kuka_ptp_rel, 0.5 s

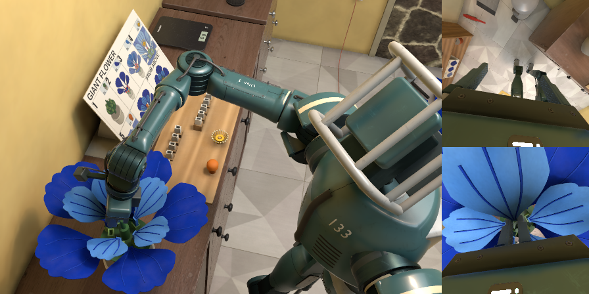R joints 99 37 -93 95 84 -85 65, 536 -161 259, 25 -2 -97, -12 -99 -1, 11. L joints 105 56 -90 113 -78 98 -122, 407 235 298, 0 0 -100, 0 -100 0, 110. Torso joints 438. Base. Camera 467 447 1242, -17 -61 -78, -98 21 5

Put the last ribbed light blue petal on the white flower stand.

R: PTP_REL {A1 -1.13, A2 -0.05, A3 -0.40, A4 -0.01, A5 -1.01, A6 0.99, A7 0.21}
R: GRIP(8.7)
